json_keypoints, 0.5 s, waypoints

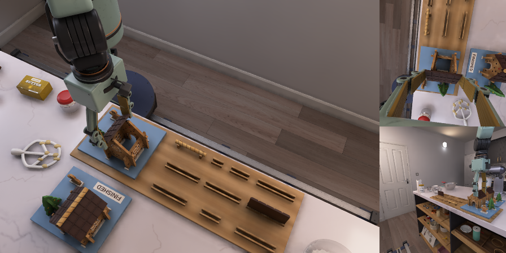R 742 225 137, -1 -1 -100, 86 -51 0, 110. Base. Camera 1246 427 892, -55 2 -84, 4 100 0
{"arm": {"points": [743.1, 226.3, 257.2, 686.0, 257.9, 137.2, 798.2, 191.3, 137.3]}, "base": [0.0, 0.0, 0.000]}

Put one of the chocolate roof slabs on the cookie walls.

{"arm": {"points": [743.0, 227.2, 253.2, 687.0, 258.4, 133.2, 797.4, 192.8, 133.3]}}
